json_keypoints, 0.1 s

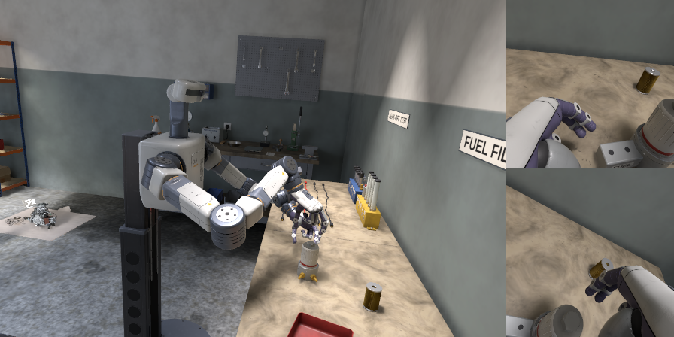R 582 -153 1061, 0 0 -100, 95 -32 1, 76, tips 15 1 125, 23 92 126, 6 92 125, -10 40 66, -21 39 60. L 581 -29 945, 2 -77 -64, -100 -2 0, 62, tips 15 -8 124, 24 -85 126, 6 -85 125, -10 -40 66, -21 -39 60. Base. Camera 515 -1205 1531, -13 96 -26, 99 15 7
{"right": {"points": [581.2, -152.2, 1180.9, 536.5, -137.4, 1060.7, 626.9, -168.1, 1061.2], "thumb": [14.9, 1.3, 124.6], "index": [23.5, 92.0, 125.6], "middle": [5.8, 91.8, 125.3], "ring": [-9.7, 40.0, 66.1], "little": [-21.3, 39.4, 59.6]}, "left": {"points": [579.2, 62.9, 1021.6, 540.3, -30.0, 944.7, 621.9, -28.5, 944.9], "thumb": [14.9, -8.5, 124.5], "index": [23.8, -84.9, 125.5], "middle": [5.8, -85.4, 125.3], "ring": [-9.7, -40.2, 66.0], "little": [-21.4, -39.1, 60.0]}, "base": [0.0, 0.0, 0.000]}

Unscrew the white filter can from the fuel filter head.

{"right": {"points": [585.9, -153.9, 1170.9, 543.7, -135.2, 1050.7, 629.1, -173.7, 1051.2], "thumb": [14.9, 3.3, 124.6], "index": [23.5, 91.0, 125.6], "middle": [5.8, 89.8, 125.3], "ring": [-9.7, 40.0, 65.4], "little": [-20.9, 39.7, 59.7]}, "left": {"points": [584.3, 54.4, 1018.1, 545.4, -37.7, 940.8, 624.7, -36.8, 940.6], "thumb": [14.9, -11.5, 124.5], "index": [23.8, -83.9, 125.5], "middle": [5.8, -84.4, 125.3], "ring": [-9.8, -40.0, 66.8], "little": [-21.1, -39.8, 59.6]}}
